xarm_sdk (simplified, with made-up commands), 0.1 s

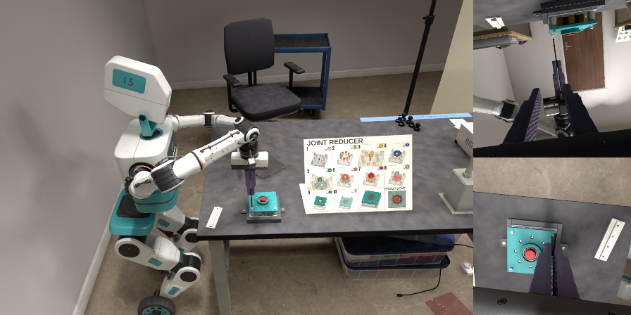R 479 -283 150, 0 0 -100, -100 9 0, 3. L 461 -54 162, 0 -100 -1, 100 0 0, 36. Base. Camera 451 -1253 990, -2 82 -57, 100 -2 -6
right.set_servo_cartesian([478.6, -283.0, 150.3, -179.9, 0.3, -95.4])
right.set_gripper_position(22)
left.set_servo_cartesian([461.1, -54.2, 162.0, -162.1, 89.7, 108.0])
left.set_gripper_position(240)
base.move(0.0, 0.0, 0.0)

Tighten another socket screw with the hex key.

right.set_servo_cartesian([477.6, -283.0, 149.8, -179.9, 0.2, -66.9])
right.set_gripper_position(0)
left.set_servo_cartesian([460.9, -54.3, 162.1, -166.6, 89.7, 103.5])
base.move(-0.1, -0.1, 0.0)
